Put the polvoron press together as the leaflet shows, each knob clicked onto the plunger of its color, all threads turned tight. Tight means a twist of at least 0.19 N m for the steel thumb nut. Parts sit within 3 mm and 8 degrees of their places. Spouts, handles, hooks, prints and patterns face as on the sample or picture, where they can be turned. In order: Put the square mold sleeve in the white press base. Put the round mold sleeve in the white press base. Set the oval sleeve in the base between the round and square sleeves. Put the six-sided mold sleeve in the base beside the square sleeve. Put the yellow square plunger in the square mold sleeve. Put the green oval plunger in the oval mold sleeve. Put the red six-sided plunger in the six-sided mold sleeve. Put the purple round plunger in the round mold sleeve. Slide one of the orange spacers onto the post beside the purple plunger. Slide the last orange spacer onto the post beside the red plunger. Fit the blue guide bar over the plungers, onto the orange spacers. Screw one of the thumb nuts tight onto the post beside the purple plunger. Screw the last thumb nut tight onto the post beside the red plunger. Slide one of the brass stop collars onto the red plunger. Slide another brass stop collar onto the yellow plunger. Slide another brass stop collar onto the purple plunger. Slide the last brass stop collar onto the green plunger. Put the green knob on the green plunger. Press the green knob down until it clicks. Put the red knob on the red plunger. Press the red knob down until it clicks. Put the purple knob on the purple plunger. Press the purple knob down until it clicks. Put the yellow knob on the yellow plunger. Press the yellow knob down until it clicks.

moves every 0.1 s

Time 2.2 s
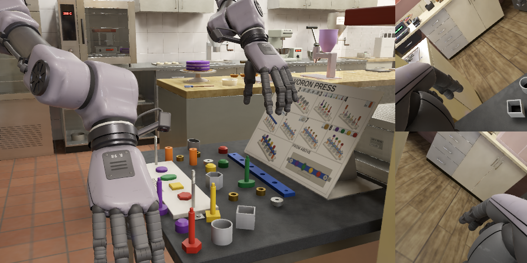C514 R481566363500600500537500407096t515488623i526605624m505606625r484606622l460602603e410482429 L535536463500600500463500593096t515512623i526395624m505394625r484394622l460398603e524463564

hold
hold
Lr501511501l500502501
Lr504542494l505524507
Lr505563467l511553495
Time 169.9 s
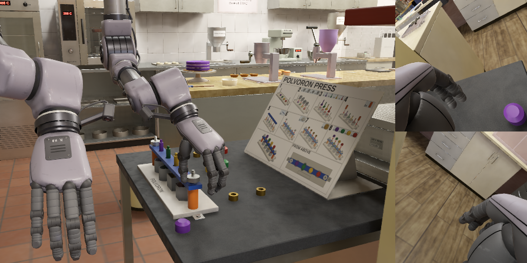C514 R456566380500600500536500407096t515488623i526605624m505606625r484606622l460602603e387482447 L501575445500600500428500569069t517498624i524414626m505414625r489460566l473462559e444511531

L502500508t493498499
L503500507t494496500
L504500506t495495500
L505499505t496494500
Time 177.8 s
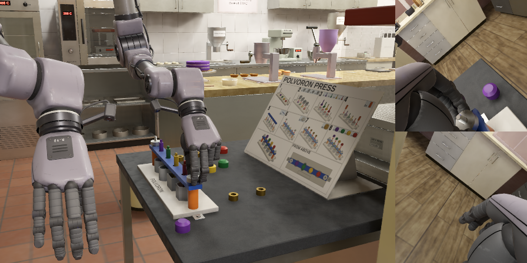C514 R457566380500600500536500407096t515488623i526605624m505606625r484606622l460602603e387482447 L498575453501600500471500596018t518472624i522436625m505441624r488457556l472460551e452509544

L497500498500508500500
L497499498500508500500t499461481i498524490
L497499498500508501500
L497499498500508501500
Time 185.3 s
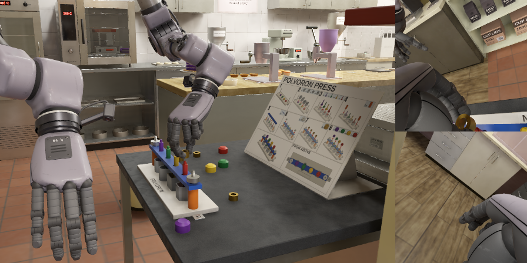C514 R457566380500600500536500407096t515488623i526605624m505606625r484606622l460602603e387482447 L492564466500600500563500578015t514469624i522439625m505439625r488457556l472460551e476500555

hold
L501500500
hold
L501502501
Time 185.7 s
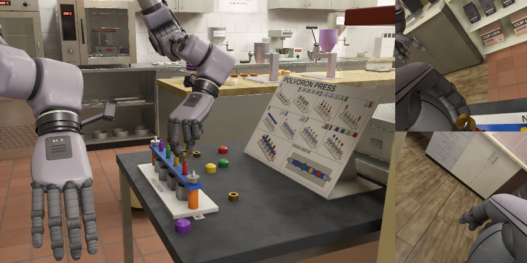C514 R457566380500600500536500407096t515488623i526605624m505606625r484606622l460602603e387482447 L492564466500600500563500578015t514469624i522439625m505439625r488457556l472460551e476500554

L502503502
L502505502
L501505501
L500505500t504480493m500510495l500499500
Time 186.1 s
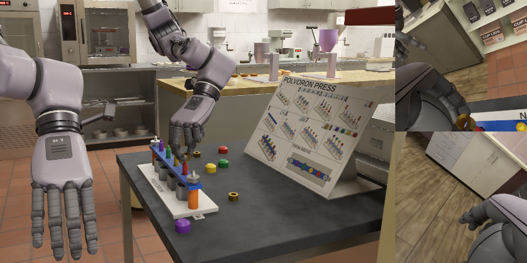C514 R457566380500600500536500407096t515488623i526605624m505606625r484606622l460602603e387482447 L492566466499600500563500578015t514469624i522439625m505439625r488457556l472460551e476500554

L500506500
L500506500
L500505500
L500505500
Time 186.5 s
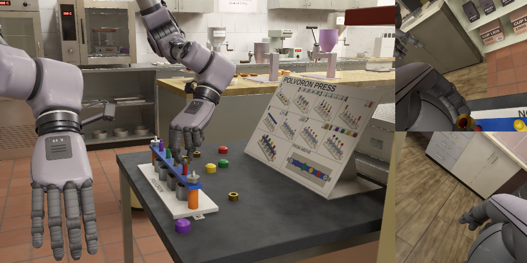C514 R457566380500600500536500407096t515488623i526605624m505606625r484606622l460602603e387482447 L492568466499600500563500578015t516469624i522439625m505439625r488457556l472459551e475501554

L500506500
L500506500500500499500
L500505500t501480493m500509496
L500505500
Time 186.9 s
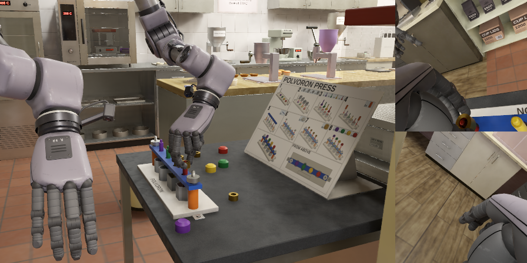C514 R457566380500600500536500407096t515488623i526605624m505606625r484606622l460602603e387482447 L492571466500600500563500578015t515469624i522439625m505439625r488457556l472459551e474502553

L500505500
L500506500
L500506500
L500506500
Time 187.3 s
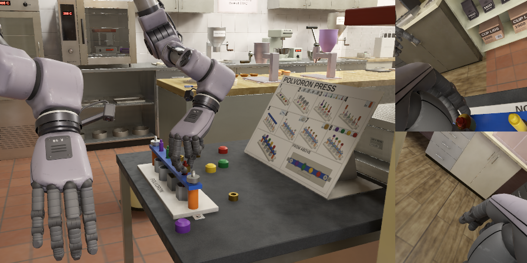C514 R457566380500600500536500407096t515488623i526605624m505606625r484606622l460602603e387482447 L492573466500600500563500578015t515469624i522439625m505439625r488457556l472459551e473503552

L500505500
L500505500
L501505500
hold
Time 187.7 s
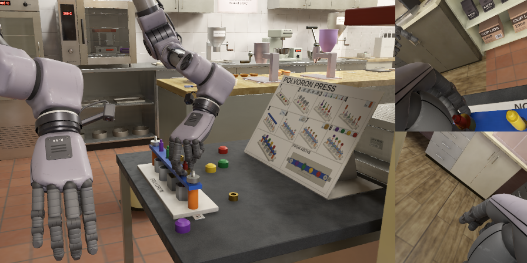C514 R457566380500600500536500407096t515488623i526605624m505606625r484606622l460602603e387482447 L492575466500600500563500578015t515469624i522439625m505439625r488457556l472459551e473503551

L500500500
hold
hold
hold
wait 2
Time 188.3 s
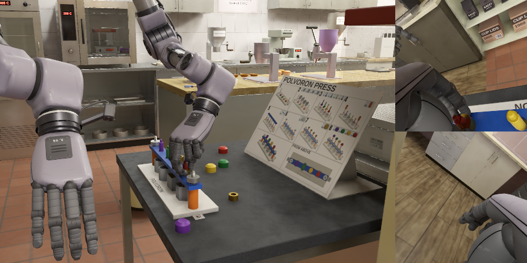C514 R457566380500600500536500407096t515488623i526605624m505606625r484606622l460602603e387482447 L492575466500600500563500578015t515469624i522439625m505439625r488457556l472459551e473503551

L500499500t502482494i499509497m500508496
Lt501492498i500504499m500504499
Lt500501500i500499500m500501500
Lm500499500
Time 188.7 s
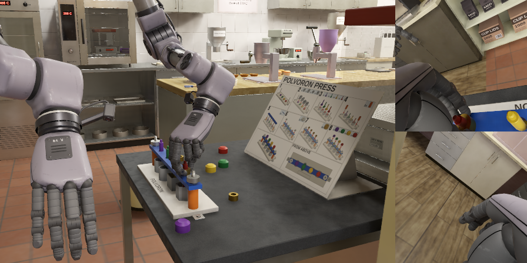C514 R457566380500600500536500407096t515488623i526605624m505606625r484606622l460602603e387482447 L492575466500600500563500578017t515471624i522439626m505438626r488457556l472459551e473503551

hold
Lt500500499i500499500m500499500
L500499500t500501500i500498500m500498500
L500496500t500505500i501493500m500494500r500501502l500501501
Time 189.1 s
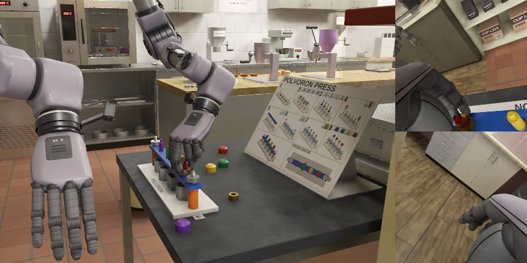C514 R457566380500600500536500407096t515488623i526605624m505606625r484606622l460602603e387482447 L492575466500600500563500578020t515472624i522437626m505437626r488457556l472459551e473503551

L501487501t500508500i501491500m500491500r500501505l500501504
L503477501t500510500i501489500m500490500r500501505l501502506
L509473501m500492500r500501506l501502506
L516475502r500501505
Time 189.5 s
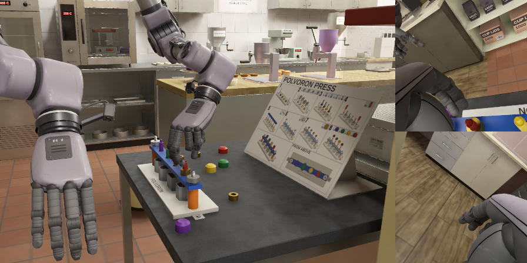C514 R457566380500600500536500407096t515488623i526605624m505606625r484606622l460602603e387482447 L494566467501600500563500578041t515482624i523425626m505426625r488459562l473462557e477500554

L525491503r500501504
L532508504l500500501
L535523504
L536532504r500500501
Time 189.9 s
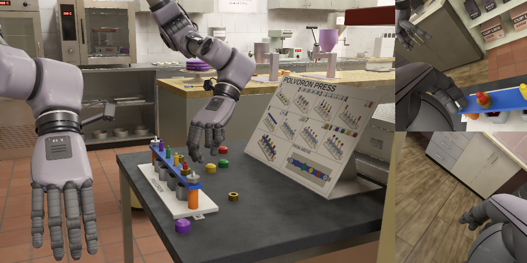C514 R457566380500600500536500407096t515488623i526605624m505606625r484606622l460602603e387482447 L504566468500600500563500578044t514483624i523424626m505424625r489460565l473462559e486496552

L533536504
L531536504
L526531503
L518523502
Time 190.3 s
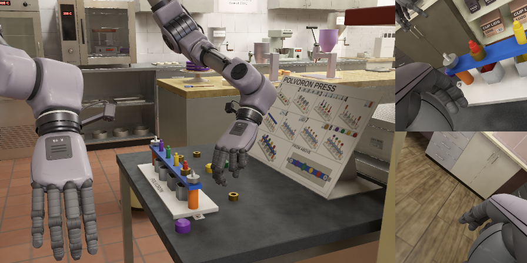C514 R457566380500600500536500407096t515488623i526605624m505606625r484606622l460602603e387482447 L519583469500600500563500578044t514483624i523424626m505424625r489460566l473462559e488498538

L509513502
L503504501
hold
hold
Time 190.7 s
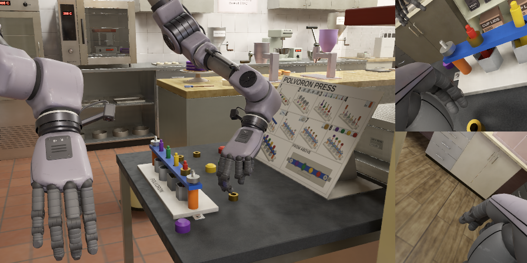C514 R457566380500600500536500407096t515488623i526605624m505606625r484606622l460602603e387482447 L522586470500600500563500578044t514483624i523424626m505424625r489460566l473462559e489498534

L499507500t501498500i500502500m500502500
L500513500t501495500i499506500m500505500
L500514500m500505500
L500511500t500495500i499506500m500505500
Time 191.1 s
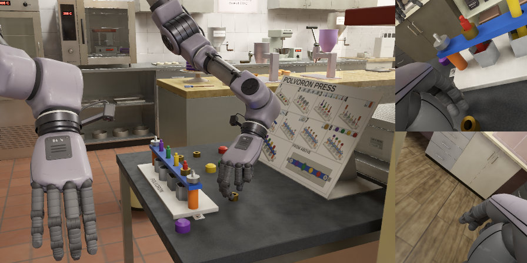C514 R457566380500600500536500407096t515488623i526605624m505606625r484606622l460602603e387482447 L522591470500600500563500578035t515479624i523430626m505428625r489460566l473462559e488498531

L500509500t500496500i499506500m500505500
L500507499t500496500i499506500m500505500
Lt500496500i499506500m500505500
Lt500496500i499506500m500505500
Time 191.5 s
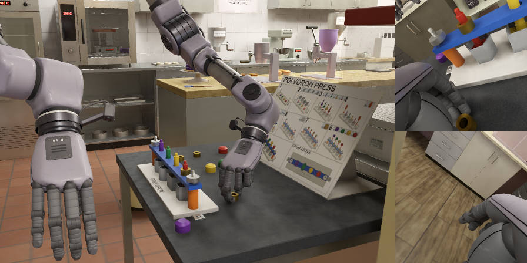C514 R457566380500600500536500407096t515488623i526605624m505606625r484606622l460602603e387482447 L522593470500600500563500578023t515474624i522437626m505435626r489460566l473462559e488498527

Lt500496500i499506500m500505500
Lt500495500i499507500m500506500
Lt500501500i500501499m500506500
Lm500506500
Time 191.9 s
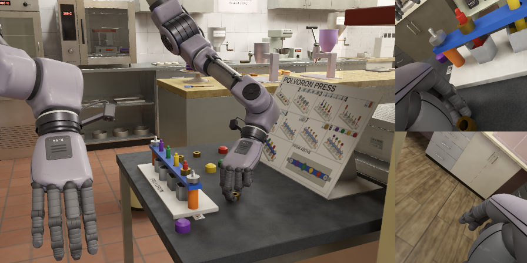C514 R457566380500600500536500407096t515488623i526605624m505606625r484606622l460602603e387482447 L522593470500600500563500578019t515474625i522440626m505441626r489460566l473462559e488498527

Lt500493499i499506499m500502499
Lt501484496i499510498m500503497r500500497l500500498
L499498500t501486497i499508498m500502498
L497488501500501500500t502486496i499509497m500504498r500500497l500500497
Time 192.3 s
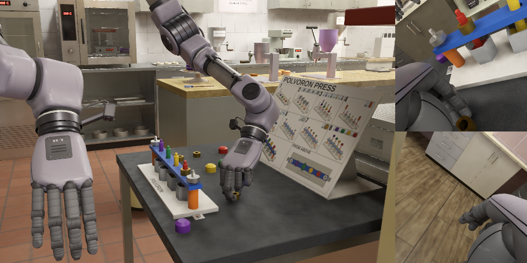C514 R457566380500600500536500407096t515488623i526605624m505606625r484606622l460602603e387482447 L521592470500600500563500578016t514472625i521441626m505441625r489460564l473462557e488498528

L494476503500502500500t502484496i499510497m500505498r500500497
L486467506500505500500i499511496m500506497r500500497l500500498
L476461508500508501500t502482495i499512496m500507497r500500497l500500498
L468462509500511501500t503480494i499513495m500508496r500500497l500500498
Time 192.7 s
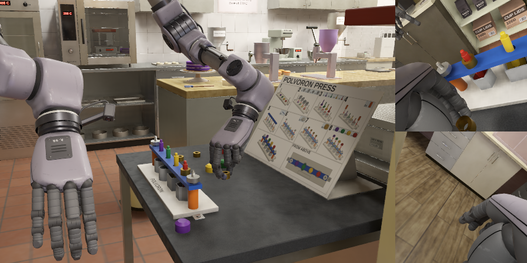C514 R457566380500600500536500407096t515488623i526605624m505606625r484606622l460602603e387482447 L514577472500600500569500572015t514472624i521442626m505441625r489460560l473462555e488497543

L464465510500513501500t503478493i499514495l500499498
L461469512500514501500r500499497l500499498
L459472513500514501500l500499498
L457477514500515501500
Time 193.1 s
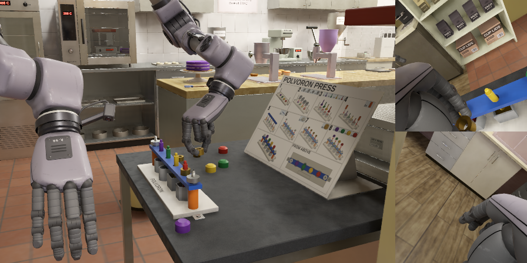C514 R457566380500600500536500407096t515488623i526605624m505606625r484606622l460602603e387482447 L498564477501600500583499556015t514471624i521442626m505442625r488459557l473461552e487494557

L458484513500514501500r500499499l500499499
L468497509500511501500
L479506506500508500500
L490507502t503482495i499513495m500506498r500499500l500499499
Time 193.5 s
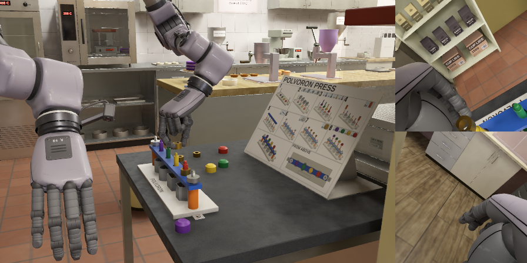C514 R457566380500600500536500407096t515488623i526605624m505606625r484606622l460602603e387482447 L486564481501600500590500544015t514471624i521442626m505441625r488458556l472460551e480496561

Lt503485496i499511496m500505499
Lm500505498
L501500500500500501500
Lt502484496
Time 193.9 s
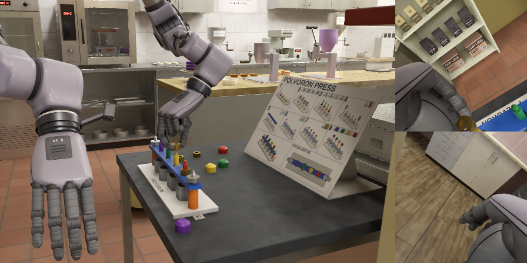C514 R457566380500600500536500407096t515488623i526605624m505606625r484606622l460602603e387482447 L485564481500600500590500544015t515472625i521442626m505442625r488457556l472460551e479497561

hold
hold
L500501499502500500500
L500503499503500501500
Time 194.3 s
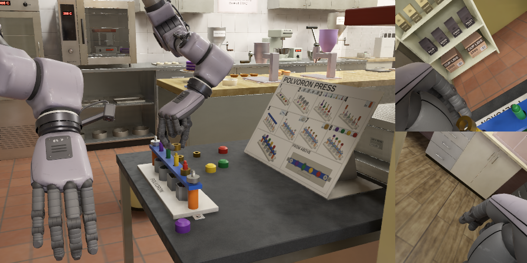C514 R457566380500600500536500407096t515488623i526605624m505606625r484606622l460602603e387482447 L486564481500600501590500544015t515472625i521442626m505442625r488457556l472460551e479497560

L500505500
L500506501
L500505500
L500505499
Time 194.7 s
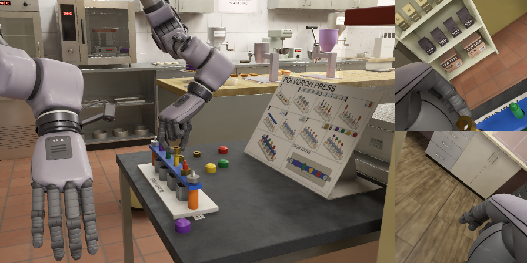C514 R457566380500600500536500407096t515488623i526605624m505606625r484606622l460602603e387482447 L485567481499600502590500544015t515472625i521442626m505442625r488457556l472460551e478498559

L501506500
L500506500
L500505500i499512496m500504499
L500505500
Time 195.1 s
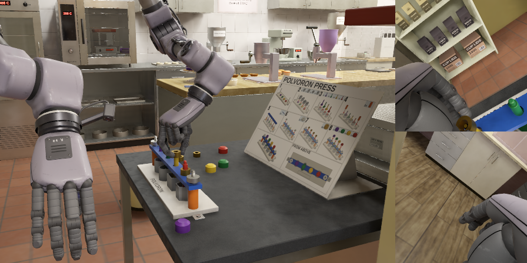C514 R457566380500600500536500407096t515488623i526605624m505606625r484606622l460602603e387482447 L486569481499600502590500544015t515472625i521442626m505441626r488457556l472460551e477499557

L500506500
L500506500
L500505500
L500505500t502483495i499513495m500505497
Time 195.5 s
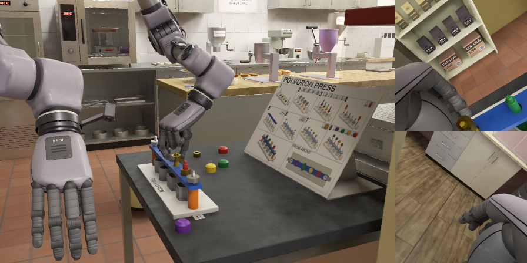C514 R457566380500600500536500407096t515488623i526605624m505606625r484606622l460602603e387482447 L486571481499600503590500544015t515472625i521442626m505441626r488457556l472460551e476500556

L500506500
L500506500t502482495i499514495
L500505500m500505498
L500505500t502481494
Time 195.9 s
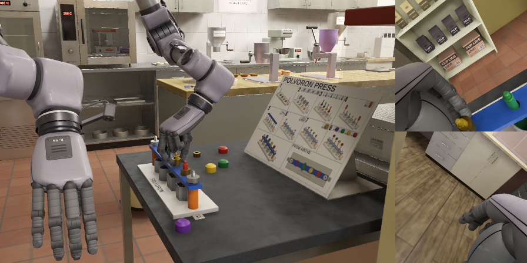C514 R457566380500600500536500407096t515488623i526605624m505606625r484606622l460602603e387482447 L486574481499600503590500544015t515472625i521442626m505441625r488457556l472460551e475501555

L500505500
L500505500i499514494m500506498
L500503500t503481494i499515494
L500500500t503479493i499515494m500507497
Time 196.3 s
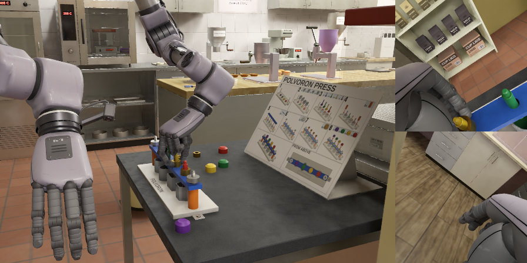C514 R457566380500600500536500407096t515488623i526605624m505606625r484606622l460602603e387482447 L485575481499600502590500544015t514472624i521442626m505442625r488457556l472460551e474501555

Lm500506497
hold
hold
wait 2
L500499500t503483495i499512495m500505498
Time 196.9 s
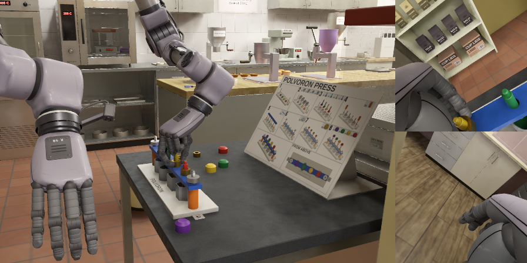C514 R457566380500600500536500407096t515488623i526605624m505606625r484606622l460602603e387482447 L485575481499600502590500544015t514472624i521442626m505442625r488457556l472460551e474501555

Lt501493499i500505499m500502500
L500499500t500501500i500499500m500499500
hold
Lm500499499
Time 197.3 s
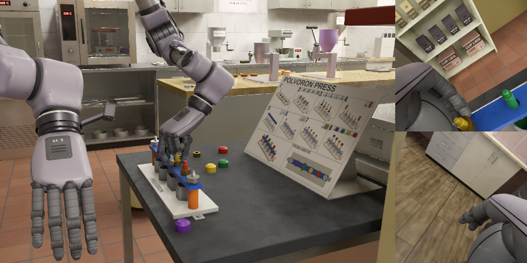C514 R457566380500600500536500407096t515488623i526605624m505606625r484606622l460602603e387482447 L485575481499600502590500544018t514474625i522441626m505440626r488457556l472460551e474501555

Lt500500499i500499500
L500499500t500502500i500498500m500497500
L500497500t500506500i501492499m500492500r500501502l500501502
L500487503500501500500t501508500i501488499m500489500r500502506l500501504
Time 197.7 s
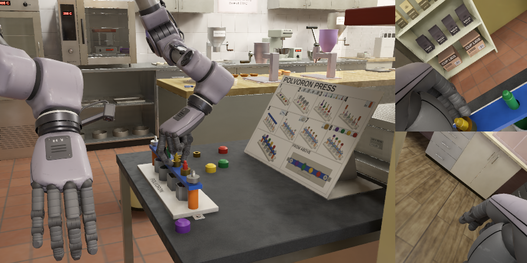C514 R457566380500600500536500407096t515488623i526605624m505606625r484606622l460602603e387482447 L485574481499600502590500544024t514476624i522437626m505436625r488457556l472460551e474501555

L500476509500503500500t501509500i501487499m500488500r500503507l500501505
L501472522500508500500i501490500m500491500r500501506l500501505
L501475536500513500500t500503500i500495500r500500504l500501504
L500484546500516501500t500499500l500501503
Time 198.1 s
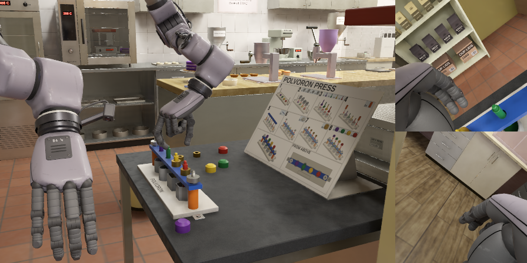C514 R457566380500600500536500407096t515488623i526605624m505606625r484606622l460602603e387482447 L486564490500600502594499534046t515485624i523424625m505424625r489460564l473461557e483492566

L500494550500518501500l500501502
L500502551499518501500
L500507551499518500500r500501501
L500512551500518500500
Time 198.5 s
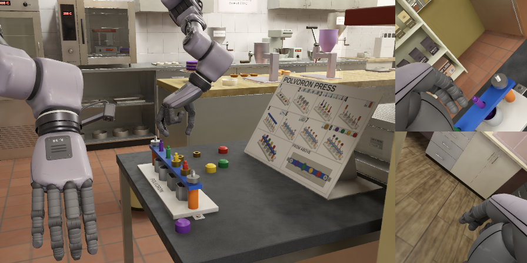C514 R457566380500600500536500407096t515488623i526605624m505606625r484606622l460602603e387482447 L486563508500600501599500512045t515483624i523424625m505423625r489459565l473462559e491478577

L500517550500518500500
L500521548500518500500
L500524546500517500500
L500529543500516500500
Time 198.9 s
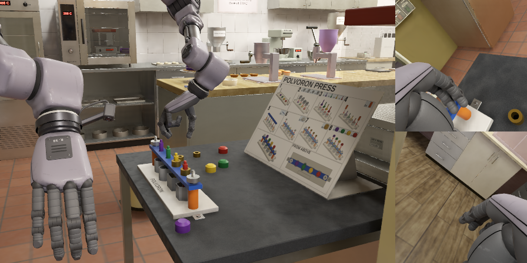C514 R457566380500600500536500407096t515488623i526605624m505606625r484606622l460602603e387482447 L486572531500600500598500482044t515483624i523423625m505423625r489460566l473462559e488476584

L501532538500514500500
L500531527500510500500
L500527515500505500500
L500516505500502499500
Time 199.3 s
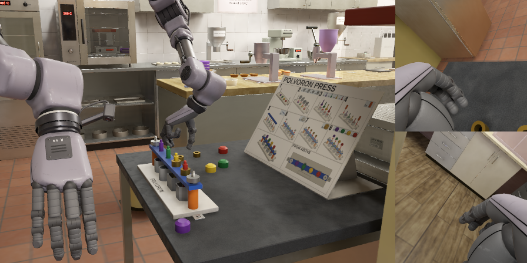C514 R457566380500600500536500407096t515488623i526605624m505606625r484606622l460602603e387482447 L486583543499600500595500468044t515483624i523423625m505423625r489460566l473462559e478483583

L500505501
hold
hold
L500507499t500498500i500502500m500501500
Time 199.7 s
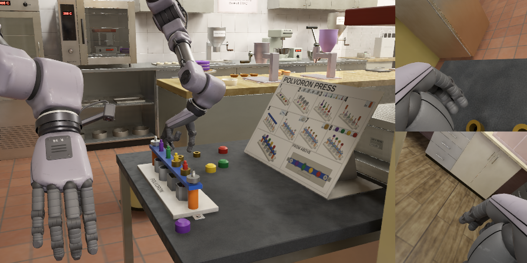C514 R457566380500600500536500407096t515488623i526605624m505606625r484606622l460602603e387482447 L486586544500600500595500467044t515483624i523423625m505423625r489460566l473462559e477484583

L500513500t500495500i500505500m500505500
L500514500
L500512500t500496500i500505500m500505500
L500509500t500496500i500505500m500505500
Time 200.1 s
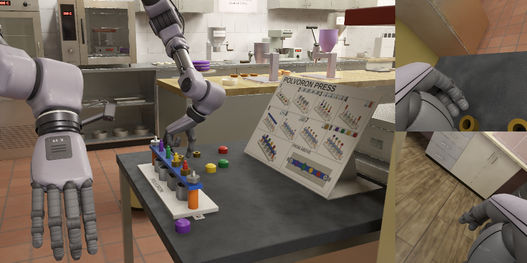C514 R457566380500600500536500407096t515488623i526605624m505606625r484606622l460602603e387482447 L486590544500600500595500468036t515479624i523428625m505428625r489460566l473462559e474489579

L500506499t500496500i500505500m500505500
L500503500t500496500i500505500m500505500
L500501500t500496500i500505500m500505500
Lt500496500i500505500m500505500
